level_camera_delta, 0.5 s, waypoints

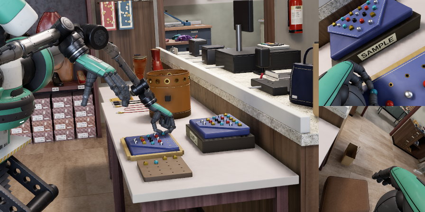R -162 263 1408, 0 100 0, 99 0 -16, 96, tips 15 -12 123, 21 106 124, 4 106 125, -13 107 122, -28 104 102. L -15 553 2145, -10 98 -19, -98 -13 -16, 2, tips 18 -33 107, 19 -56 108, 7 -45 63, -10 -43 56, -22 -42 51. Camera 590, -1 20 98, 100 6 0

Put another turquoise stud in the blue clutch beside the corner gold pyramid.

R500500500500500500500 L500494500500500500498t501493496i500506497m500500500r500500501l500500500
